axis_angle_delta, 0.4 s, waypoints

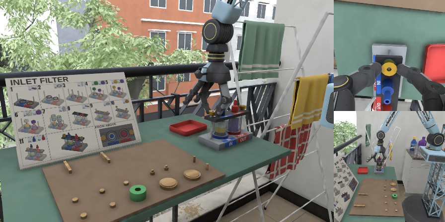R 623 102 148, -1 0 -100, 99 14 -1, 25, tips 0 -26 176, 30 122 160, 0 23 178, -30 122 160. Base. Camera -64 698 386, 83 -48 -27, -50 -87 2

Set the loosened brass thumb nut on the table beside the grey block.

position: 0.0 0.0 0.3; rotation: 0.40 -0.91 -0.04 0.1; gripper: 0.8; thumb: 0.0 1.2 -0.4; index: 0.0 -1.1 0.9; middle: 0.0 -1.8 -0.7; ring: 0.0 -1.1 0.9
base: 0.0 0.0 0.0
